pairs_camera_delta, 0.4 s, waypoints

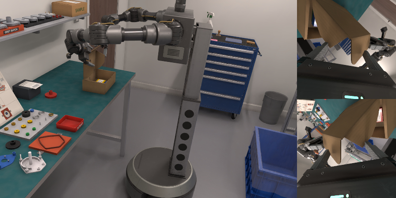R -336 -342 1888, 3 85 -53, 37 48 80, 110. L -367 -273 1735, 34 18 93, -15 -96 24, 110. Base. Camera 791, 11 -89 -44

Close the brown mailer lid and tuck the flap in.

R: position x=-4 y=+3 z=+0 rotation rx=+0.8 ry=-0.3 rz=-0.2 | L: position x=-2 y=+2 z=+4 rotation rx=-0.8 ry=+0.2 rz=+0.4 | base forward=+0 left=+0 turn_left=+0.0
